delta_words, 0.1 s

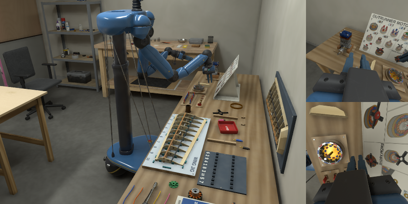R 446 648 1910, 19 98 7, 96 -17 -22, 11. L 337 546 2222, 94 34 -6, -6 0 -100, 24. Base. Camera 752, -1 40 92, 100 2 0

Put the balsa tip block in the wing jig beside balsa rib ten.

R right 8 up 21 away 25 ccw 12 tipright 1 open 35 L right 0 B500500500
